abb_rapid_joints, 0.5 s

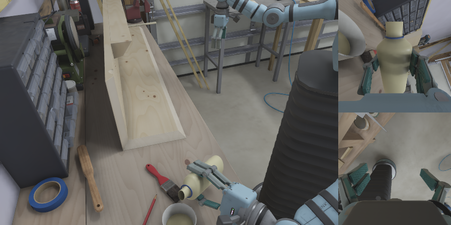R joints 70 0 45 0 -115 0, 553 -211 1126, 0 0 -100, 0 -100 0, 120. L joints -20 69 47 9 64 -51, 374 595 1115, 96 -27 -7, -3 -36 93, 65. Torso joints 487. Camera 239 951 1635, 38 -69 -62, -90 -44 -6
T_ROB_R: MoveAbsJ [69.8,0.0,45.4,0.0,-115.2,0.0], vmax, fine, tool0;
T_ROB_R: g_MoveTo 120.0;
T_ROB_L: MoveAbsJ [-19.8,68.7,46.5,9.2,64.3,-50.8], vmax, fine, tool0;
T_ROB_L: g_MoveTo 64.8;
Set_torso [487.3];

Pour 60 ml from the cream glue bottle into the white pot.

T_ROB_R: MoveAbsJ [69.7,0.1,45.6,0.0,-115.3,0.0], vmax, fine, tool0;
T_ROB_L: MoveAbsJ [-18.1,67.7,43.4,7.3,64.9,-41.2], vmax, fine, tool0;
T_ROB_L: g_MoveTo 61.5;
